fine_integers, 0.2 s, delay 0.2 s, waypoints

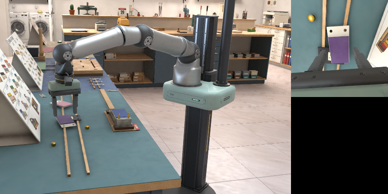R 749 -123 51, -2 -3 -100, 90 -43 -1, 65. Camera 1545 837 471, -78 -57 -28, -60 80 4
74928,-12294,5079,26410,16695,-561,6500

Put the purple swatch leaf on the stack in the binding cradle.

75073,-11978,5023,26617,16366,-679,6500
